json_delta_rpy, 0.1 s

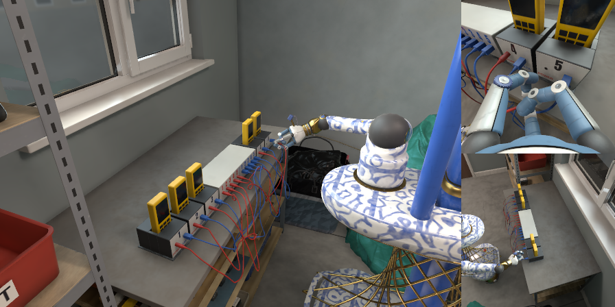R 535 -303 816, 80 46 -38, 26 -84 -49, 17, tips 0 -8 141, -18 -10 95, -12 -18 140. Base. Camera 64 1017 1501, 42 -78 -47, -89 -46 -4

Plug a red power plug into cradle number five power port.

{"arm": {"position": {"x": -3.9, "y": 0.0, "z": -0.1}}}
